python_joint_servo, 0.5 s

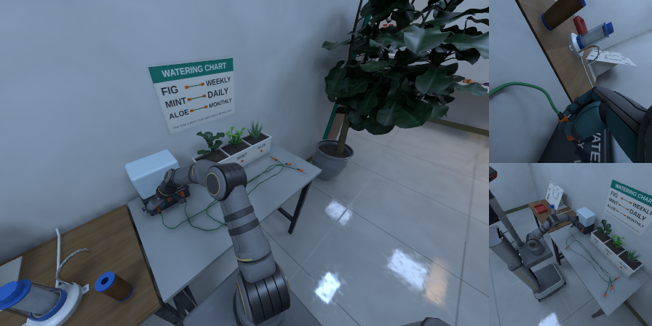R joints 20 47 31 84 25 37 -114, 586 115 57, 34 -1 -94, 4 100 0, 8, tips 13 28 104, 18 48 106, 3 48 104. Torso joints 526. Base. Camera 4 103 689, 59 -50 -63, -65 -76 0
arm.servo_j([0.357, 0.818, 0.538, 1.469, 0.442, 0.648, -1.995])
arm.gripper.move(0.008)
arm.move_thumb(0.013, 0.028, 0.104)
arm.move_index(0.018, 0.048, 0.106)
arm.move_middle(0.003, 0.048, 0.104)
torso.move(0.526)
base.move(0.000, 0.000, 0.000)

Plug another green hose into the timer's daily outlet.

arm.servo_j([0.304, 0.893, 0.502, 1.319, 0.410, 0.708, -1.955])
arm.gripper.move(0.000)
arm.move_thumb(0.017, 0.058, 0.089)
arm.move_index(0.016, 0.025, 0.094)
arm.move_middle(0.004, 0.040, 0.101)
